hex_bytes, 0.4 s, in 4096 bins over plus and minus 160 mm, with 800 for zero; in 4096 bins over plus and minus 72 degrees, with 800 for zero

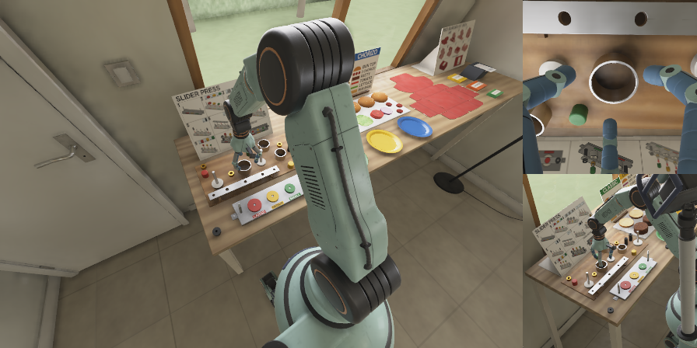R -71 587 489, 1 100 -1, -100 1 3, 77, tips 0 -47 146, 40 23 146, -40 23 147. Base. Head -30 55. Camera 670, 0 82 58, 100 0 0

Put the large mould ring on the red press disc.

7DC85D80280080080074C800800800800800800800800800800800800800800
